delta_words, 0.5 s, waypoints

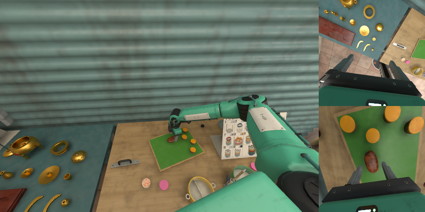R 105 726 517, 0 100 0, 34 0 -94, 60. L -547 286 240, 0 100 0, 94 0 34, 110. Base. Head -20 40. Camera 787, 0 65 76, 100 0 0

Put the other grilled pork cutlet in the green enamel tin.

R left 1 down 30 ccw 3 L right 1 up 1 near 1 B500500500 E500500
